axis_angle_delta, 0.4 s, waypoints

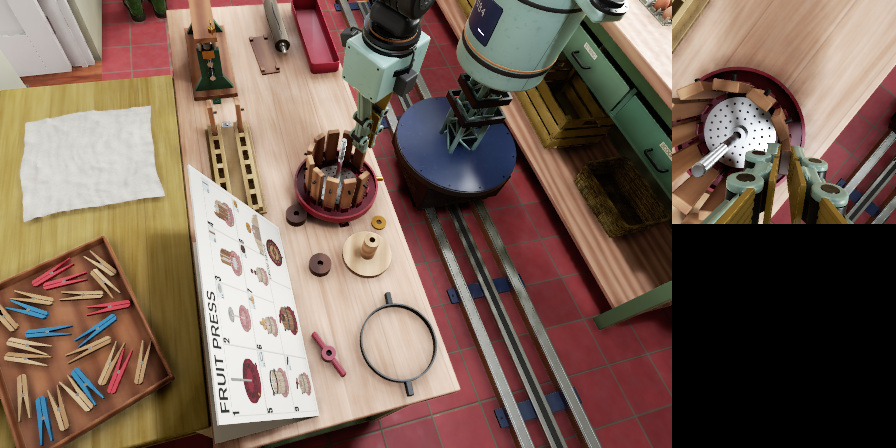R 617 410 145, 0 0 -100, -87 -50 0, 9. Camera 889 944 816, -21 -45 -87, -96 25 11

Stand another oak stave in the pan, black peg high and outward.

position: 0.0 0.0 0.0; rotation: 0.45 -0.68 -0.57 0.4; gripper: 2.3
